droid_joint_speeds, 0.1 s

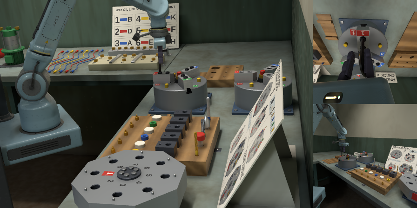R joints 17 24 7 99 -22 69 -4, 538 -101 186, -2 1 -100, 42 91 0, 25. Torso joints 458. Base. Camera -163 -1643 622, 37 86 -35, 90 -42 -9

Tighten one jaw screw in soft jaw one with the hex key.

[0.00, 0.00, 0.00, 0.00, 0.00, 0.00, 0.00, 0.66, 0.000, 0.000, 0.000, 0.00]
